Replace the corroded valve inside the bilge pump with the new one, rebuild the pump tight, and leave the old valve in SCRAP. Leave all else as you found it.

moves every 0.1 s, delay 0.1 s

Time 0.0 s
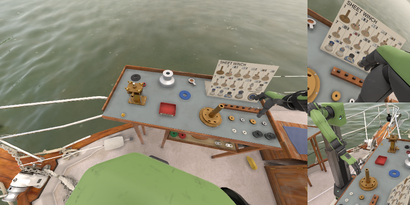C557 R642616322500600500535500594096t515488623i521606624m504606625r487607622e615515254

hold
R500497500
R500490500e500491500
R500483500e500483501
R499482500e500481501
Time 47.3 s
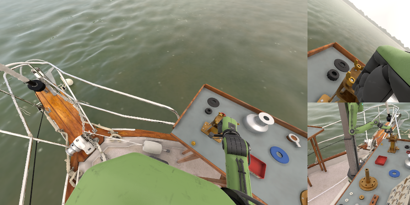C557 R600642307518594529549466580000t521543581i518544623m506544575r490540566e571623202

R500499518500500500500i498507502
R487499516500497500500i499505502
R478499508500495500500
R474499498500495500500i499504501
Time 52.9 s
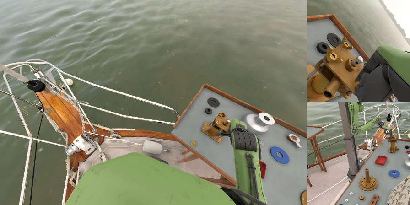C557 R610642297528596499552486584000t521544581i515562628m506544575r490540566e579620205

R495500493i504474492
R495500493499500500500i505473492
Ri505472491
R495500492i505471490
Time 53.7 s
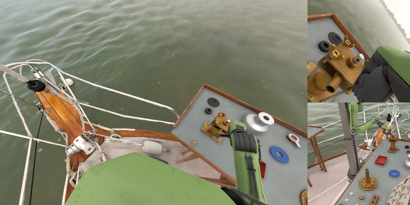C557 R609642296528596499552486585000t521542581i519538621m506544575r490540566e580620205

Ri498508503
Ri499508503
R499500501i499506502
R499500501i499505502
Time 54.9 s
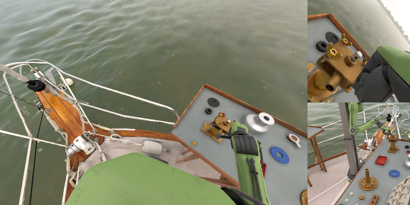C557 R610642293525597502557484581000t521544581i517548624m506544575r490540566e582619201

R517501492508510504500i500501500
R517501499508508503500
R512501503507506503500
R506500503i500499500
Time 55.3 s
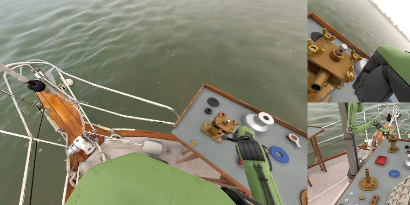C557 R616643291521597510567478570000t521544581i517548624m506544575r490540566e588612195

Ri500498500
R500499499
R500499499i500501500
R501500502502500500500
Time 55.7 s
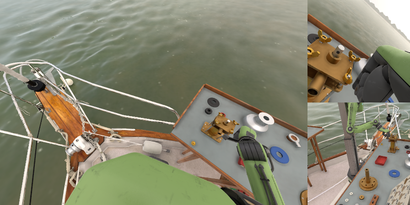C557 R617643291520597512569477569000t521544581i517546624m506544575r490540566e590611194

R504500506505501501500
R505500509506502502500i500502501
R505500513i500502501
R502500515
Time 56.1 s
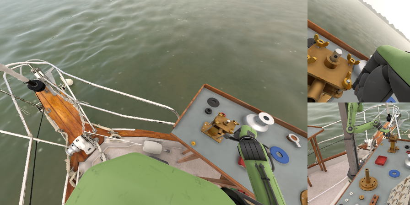C557 R619643294519597517570474566000t521544581i518546624m506544575r490540566e590610194

R494499516500498500500
R485499513500495500500
R478499506500493500500
R477499498500493500500i500499500
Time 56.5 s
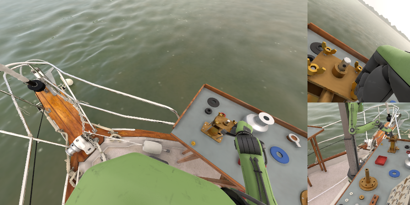C557 R615643300518597518568474569000t521544581i517549625m506544575r490540566e585616200

R481499489500495500500
R493499483i500497499
R508500482500502500500i500497499
R519500487500506500500i500498499
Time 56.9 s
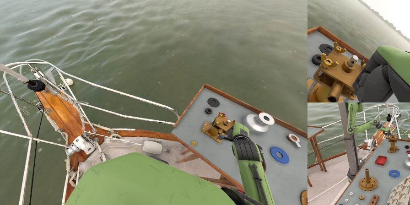C557 R610643295518597519564474573000t521544581i517548625m506544575r490540566e585615195

R525500496500508500500
R522500506500507500500i499500500
R514500514500504500500i499501500
R501500518500500500500i499502501
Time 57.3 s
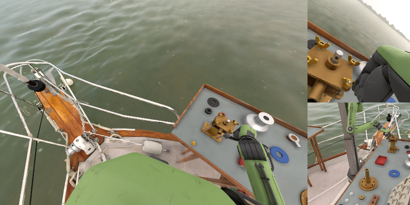C557 R619643295519597518570474566000t521543581i518542623m506544575r490540566e590611195

R488499518500496500500i499505502
R478498512500493500500i499505502
R474498502500493500500
R478499492500495500500
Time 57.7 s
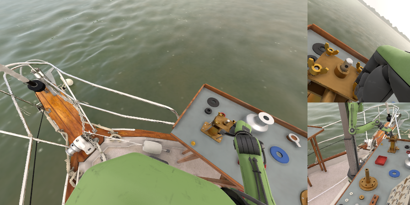C557 R613643300518597518566474571000t521544581i517551625m506544575r490540566e584616200

R490499484
R504500482501501500500i500497499
R517500486501505500500i500496499
R523500494500507500500i500497499
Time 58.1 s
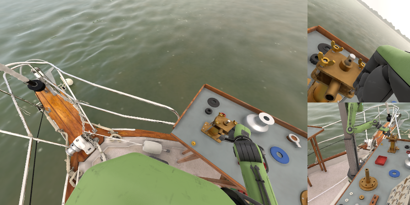C557 R612642294517597520565474571000t521544581i517549625m506544575r490540566e586613194

R524501503499508500500
R517500512
R505500518500501500500
R493500518500497500500
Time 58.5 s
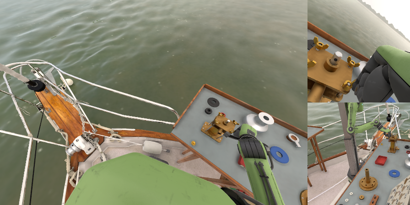C557 R619643296519597517571474566000t521544581i518543623m506544575r490540566e590611197

R481499514500494500500i499505501
R475498505500493500500
R477498495500494500500i499500500
R486499487
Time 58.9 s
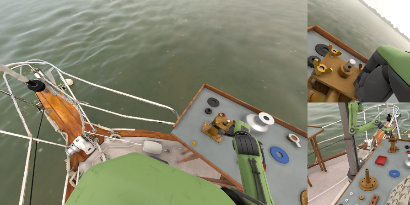C557 R612642299518597519565474571000t521544581i516554626m506544575r490540566e584617200

R500500482500500500500i500496499
R513500485501503500500i500496499
R523500491500507500500i500496499
R525501499499508500500i500497499
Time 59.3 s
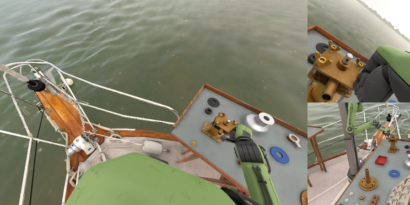C557 R613642294518596519566474570000t521544581i517547624m506544575r490540566e588612193

R521501510500507500500
R511501517500503500500i499503501
R496500519500498500500
R484499516500494500500i499505502
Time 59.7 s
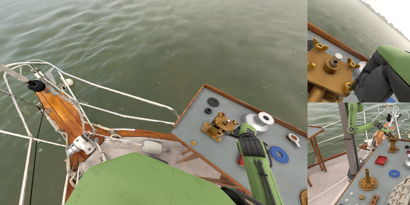C557 R619642296519597517571474566000t521544581i518544623m506544575r490540566e589613198

R476498508500493500500
R476498498500494500500
R483499488500496500500i500497499
R496499483501499500500
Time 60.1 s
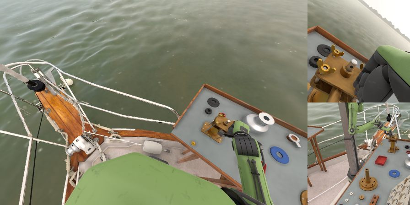C557 R610642298517597519565474572000t521544581i517551626m506544575r490540566e583617199

R510500483501503500500i500496499
R520500489500506500500i500497499
R525501498499508500500
R522500507500507500500
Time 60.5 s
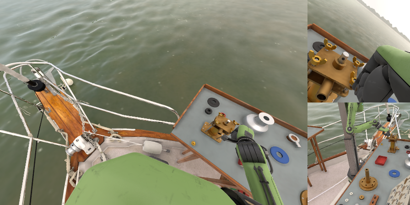C557 R615642293518597518568474569000t521544581i518544623m506544575r490540566e589610193

R512500515
R499500518500499500500i499502501
R486499515500495500500
R478498507500493500500i500501500
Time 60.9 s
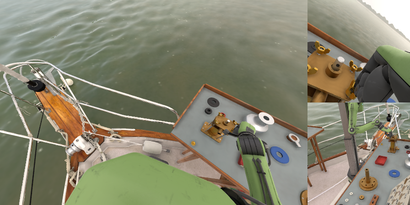C557 R618642298519597518570474566000t521544581i517547624m506544575r490540566e588614199

R476499498500493500500
R482500489500495500500
R494500484500498500500i500502501
R504501484500501500500i500502501
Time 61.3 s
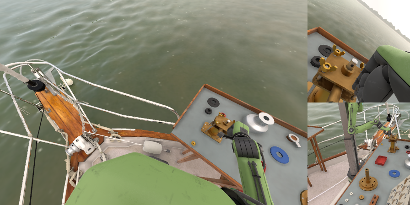C557 R610642298517597519564474572000t521543581i518545624m506544575r490540566e584616198

R511501488500503500500
R513500492500504500500
R512500496500504500500
R508500498500503500500
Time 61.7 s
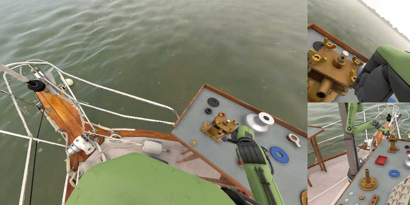C557 R614642292518597519567474570000t521544581i518547624m506544575r490540566e590610192

R504500500
hold
hold
hold
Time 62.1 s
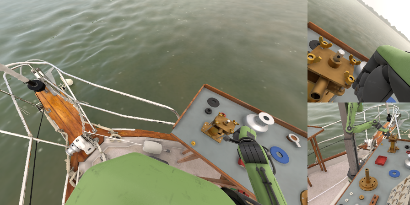C557 R616642292518597518568474568000t521544581i518547624m506544575r490540566e591608192

hold
hold
R499499498
hold
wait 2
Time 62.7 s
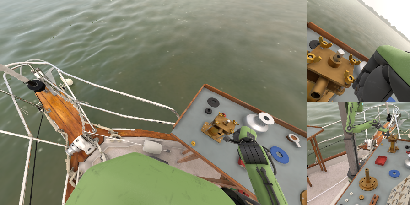C557 R616642292518597518568474568000t521544581i518547624m506544575r490540566e592608191

R498492498500502500500
R496484497500504500500
R497479500499508501500
R500479502498512502500
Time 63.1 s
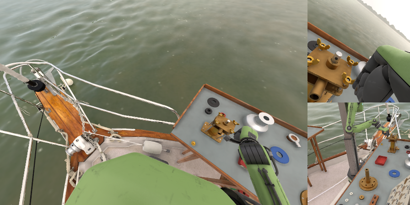C557 R615638291519597518570474566000t521544581i518547624m506544575r490540566e593607191

R502482504497514503500
R504485505497513504500
R504486505497512504500
R504487503497511504500
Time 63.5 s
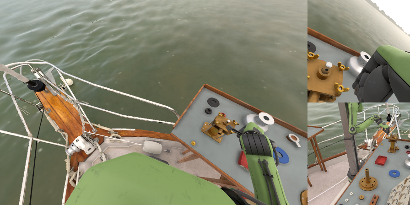C557 R615631292517598511582479553000t521544581i518547624m506544575r490540566e591613202

R503490502498509504500
R503493502498506503500
R502497501499503501500
R501499500
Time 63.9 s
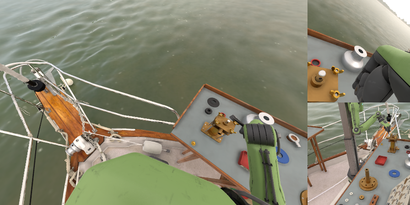C557 R616627293513599506590486542000t521544581i518547624m506544575r490540566e590616213

R500500499
hold
Ri499501500
Rt500501508i499509503m500500504
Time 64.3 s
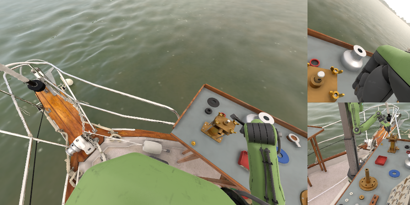C557 R617626293513599506590486541000t521544581i518547624m506544575r490540566e591615213

Rt498492529i500527505m499504522
Rt495468543i502542504m499526543
Rt495449534i504549498m500552545
Rt496454516i504530497m501552528
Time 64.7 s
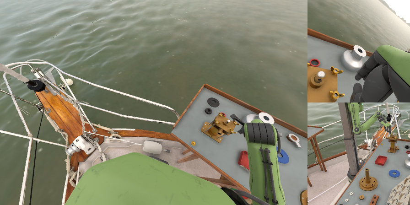C557 R617626293513599506590486542023t518528617i518579629m505555608r490540566e591615213

Rt498471500i503520495
Rt499488498i503509498m501519500
Ri503506498
hold
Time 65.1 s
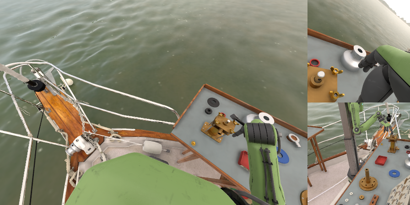C557 R617626293513599506590486542096t515489623i522604625m506603626r490540566e591615213

Rt500499500
hold
Rt500504501i500492501m500496500
R499504503499501502500t500512502i500484502m500488500
R498509506499501504500t500513501i500485501
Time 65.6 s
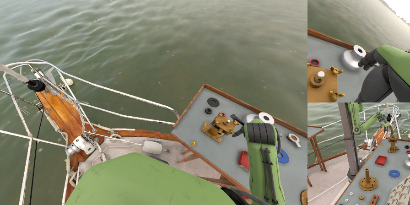C557 R617626293513599506590486541096t515489623i524601625m506604625r490540566e591615213

R497511507499502504500t500512501i500488500m500489500
R497510506499502504500i500490500m500488500
R498510505498502504500i500489500m500488500
R498511505498502504500t500501498i500489500m500488500
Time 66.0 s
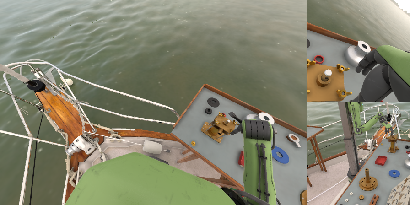C557 R615631296506600504592493539067t515504626i524585626m506588626r490540566e588618217

R499510504498502504500t500506499i500488500m500488500
R499511503498502503500t500509500i500495500m500488500
R500513502498500502500t500510500i500494500m500495500
R500516501499498501500t500511500m500495500
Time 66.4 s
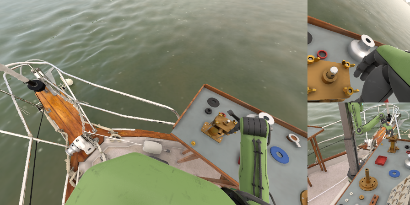C557 R615636297501600501593499537048t515510625i524573626m506574626r490540566e585620220

R499516500t500510500
R499513499500498500500t500503499i500497499m500496499
R500507500t501516497i499491498m500490497r500500498
R500503500t500503500i500499500m500498500r500500499
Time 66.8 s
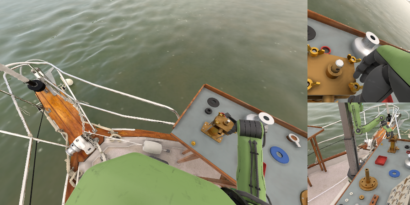C557 R615642297500600500592500540034t515520624i524569625m506570625r490540566e583621219

Rt501513498i499496499m500495499r500500498
Rt500496501i500505501m500505501r500500501
Rt500501501i500497501m500497501
Rt499501501m500497501
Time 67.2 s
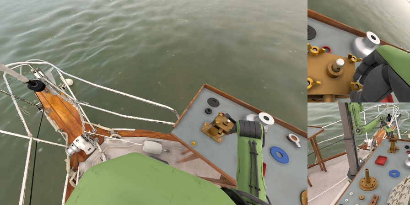C557 R615642297500600500592500540023t516528624i523566625m506567624r490540565e583621218

Ri500495500m500496500
Rt500505500i500493500m500495500
Rt500504500i500494500m500495500
Rt500504500i500494500
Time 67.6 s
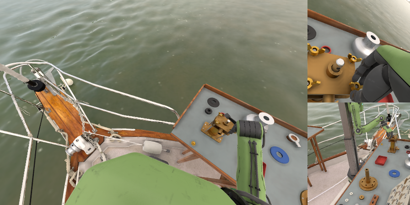C557 R615642297500600500592500540015t515531624i523560626m506561625r490540566e583621218

Rt500504500i500493499m500495500
Rt500499500i500498499m500495500
R500500500500500500500t500504499i500497499m500498499
Rt501509497i499496498m500498498r500500498
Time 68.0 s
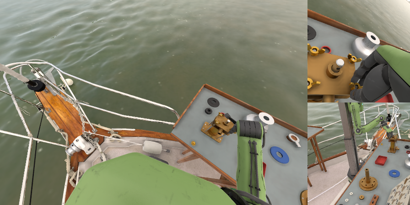C557 R615642297500600500592500540010t515531625i524557626m506557626r490540566e583621218

R499499500t501511497m500498498r500500497
R499494500500501500500t501508498
R499487500500502500500r500500497
R498483498501501499500t500506498r500500497
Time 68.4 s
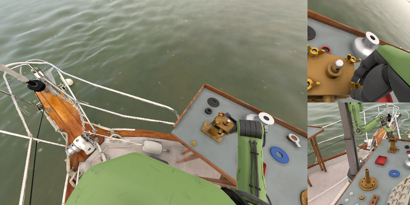C557 R615640297500600500592500539009t515533624i524557625m506558625r490540563e583621219

R494484495501499498500
R487493488500496498500r500500497
R481504481500494499500
R479520476499492500500
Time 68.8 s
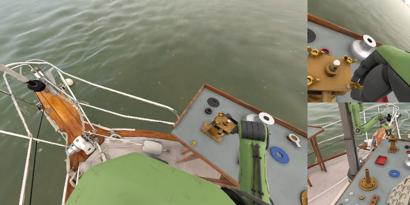C557 R611636293502600501591498542009t515533624i524556625m506558625r490540560e584620217

R480534475499491501500t501507498r500501499
R483544475499490501500
R486548476499489502500
R487550476499488502500r500501499
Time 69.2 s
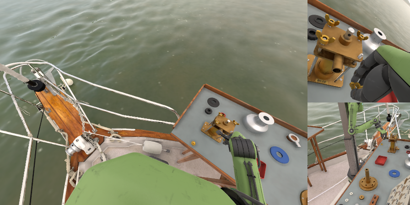C557 R603651283501600499584499554009t515533624i524556625m506558625r490541558e579619199

R488550476500487502500t501508498m500496498
R490549478500487501500t501509498r500501499
R491547481501488501500i499495499m499495498r500501499
R494540487501490500500
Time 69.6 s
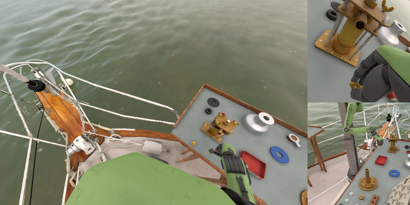C557 R599672273500600499573501569009t515533624i524556625m507558625r490542557e573616184

R497532493501493500500t501509497r500501499
R499522498501496500500
R499514500500498500500t501506498i499496498m500497498
R499506501500499500500
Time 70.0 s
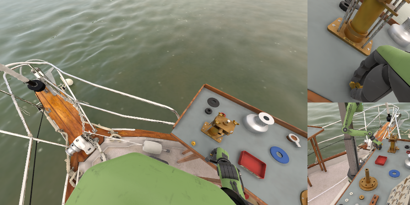C557 R598685270500600500566500575008t515534624i524556626m506558625r490543556e567616181

Rr500499501
Rt501507498i499497499m500498499
hold
Rt501505499i499498500
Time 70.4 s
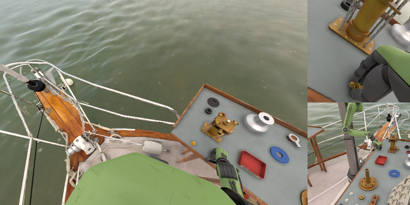C557 R598686270500600500565500576009t515533624i524556625m506558625r490542557e567617182

Rt500502500i500499500m500499500
Rt500499500i500501500m500501500
R501501500t500498500i500502500m500502500
Rt500497500i500504500m500504500
